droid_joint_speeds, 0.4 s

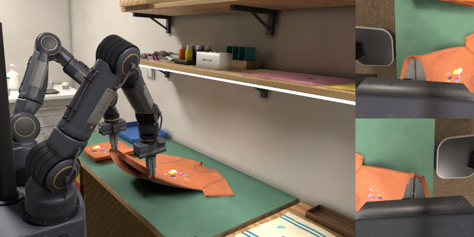R joints -14 30 5 111 -33 46 -47, 428 -112 136, 9 0 -100, -100 1 -9, 2. L joints 1 24 8 113 -35 45 -60, 429 201 137, 9 1 -100, 100 0 9, 2. Torso joints 522. Base. Camera -155 -1041 615, 58 78 -24, 81 -59 4

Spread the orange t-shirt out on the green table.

[-0.03, -0.36, 0.08, 0.04, 0.07, 0.21, -0.09, 1.00, -0.09, -0.32, 0.10, 0.03, 0.10, 0.20, 0.00, 1.00, 0.000, 0.000, 0.000, 0.000]
